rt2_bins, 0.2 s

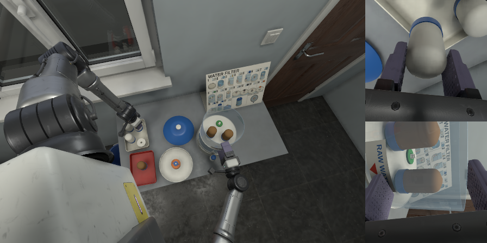R 444 85 1032, 27 95 -17, 5 17 98, 94. L 106 476 921, 0 0 -100, -41 91 0, 46. Base. Head 60 69. Camera 188 48 1820, 18 31 -93, 87 -50 0

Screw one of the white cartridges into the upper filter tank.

0 128 128 128 128 128 128 0 139 120 163 129 128 139 160 128 128 128 128 128
